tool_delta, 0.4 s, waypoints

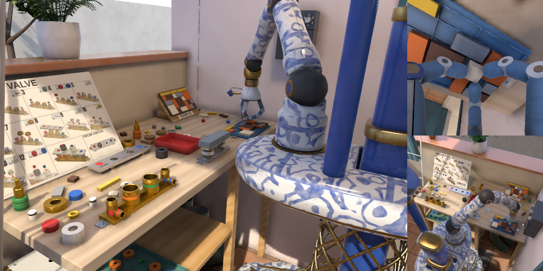R 213 373 1338, 0 100 1, 54 -1 84, 23, tips 0 -19 131, 17 9 132, -17 9 132. Base. Camera 1193, 1 32 95, 100 -3 0

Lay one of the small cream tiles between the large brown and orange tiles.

R493498509501499500485t500501499i497499498m503499499 B500500500
